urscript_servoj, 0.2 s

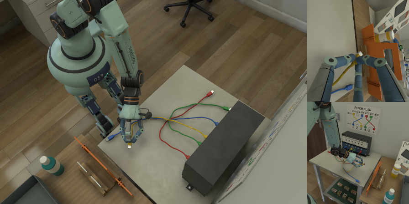R joints 1 34 128 60 -48 50, 472 -170 103, 48 -65 -59, -53 -75 40, 6, tips 0 -15 145, 4 2 141, -11 8 145. Torso joints 285. Base. Camera 825 -349 1016, -38 35 -86, 74 67 -5
servoj([0.0171, 0.6013, 2.2365, 1.0420, -0.8358, 0.8646])
rq_move(244)
set_thumb([0.000, -0.015, 0.145])
set_index([0.004, 0.002, 0.141])
set_middle([-0.011, 0.008, 0.145])
set_torso([0.285])
set_base([0.000, 0.000, 0.0000])

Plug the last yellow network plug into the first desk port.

servoj([-0.0611, 0.5547, 2.2506, 1.0160, -0.8281, 0.8284])
rq_move(255)
set_thumb([0.000, 0.001, 0.137])
set_index([-0.006, -0.003, 0.134])
set_middle([0.007, -0.008, 0.131])
set_base([0.000, 0.000, -0.0001])
